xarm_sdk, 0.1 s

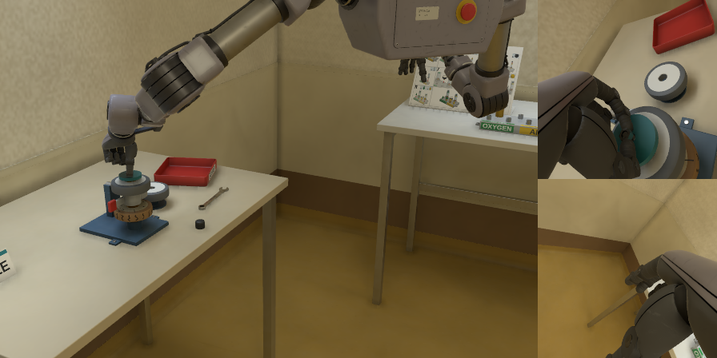R 522 -339 325, 0 0 -100, 100 0 0, 96, tips 15 -12 123, 26 105 124, 5 106 125, -16 106 122, -40 102 103. L 387 569 161, -1 0 -100, -100 -5 1, 1, tips 15 -34 108, 22 -57 110, 5 -43 66, -11 -40 59, -27 -37 54. Base. Camera -1124 725 737, 88 -31 -37, -34 -94 0
right.set_servo_cartesian([522.3, -339.2, 324.9, 180.0, 0.0, 90.0])
right.set_gripper_position(850)
right.move_thumb(15.0, -12.0, 123.1)
right.move_index(25.9, 105.4, 124.4)
right.move_middle(5.0, 106.3, 125.3)
right.move_ring(-16.1, 106.2, 121.7)
right.move_little(-39.7, 102.0, 103.2)
left.set_servo_cartesian([386.6, 568.9, 161.1, 179.5, -0.1, -87.2])
left.set_gripper_position(9)
left.move_thumb(15.3, -34.2, 107.7)
left.move_index(21.8, -57.0, 109.7)
left.move_middle(5.0, -43.4, 66.2)
left.move_ring(-11.5, -40.2, 58.9)
left.move_little(-27.1, -37.4, 54.0)
base.move(0.0, 0.0, 0.0)

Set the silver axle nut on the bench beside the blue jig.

right.set_servo_cartesian([522.1, -338.9, 324.7, 180.0, 0.0, 90.0])
left.set_servo_cartesian([385.9, 569.9, 160.9, 179.9, 0.0, -66.8])
left.set_gripper_position(0)
left.move_thumb(16.5, -37.4, 106.4)
left.move_index(21.8, -52.0, 107.3)
left.move_middle(5.0, -43.4, 63.6)
left.move_ring(-11.4, -40.7, 57.9)
left.move_little(-27.1, -37.8, 52.9)
base.move(-0.1, -0.1, 0.0)
